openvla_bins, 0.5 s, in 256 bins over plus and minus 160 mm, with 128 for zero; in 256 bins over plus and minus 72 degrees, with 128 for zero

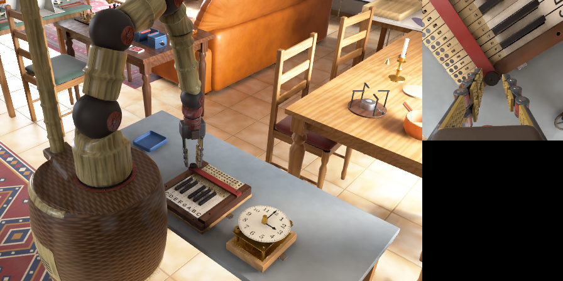R -73 80 1720, -2 84 54, -95 15 -26, 35. Base. Camera 1095, 2 -84 -54

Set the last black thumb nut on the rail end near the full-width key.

47 92 141 129 104 112 81 128 128 128
